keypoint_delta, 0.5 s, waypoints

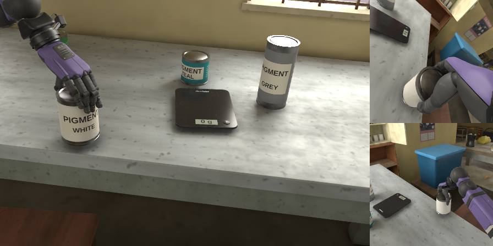R -227 439 765, 0 100 -1, 89 0 -46, 88, tips 15 -3 123, 21 103 119, 4 96 123, -12 96 119, -28 95 102. Camera 559, 3 54 84, 100 -5 0

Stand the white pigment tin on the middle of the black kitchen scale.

R590466552513500486496499523t503543495i499479504m500487500r500500500l500500500
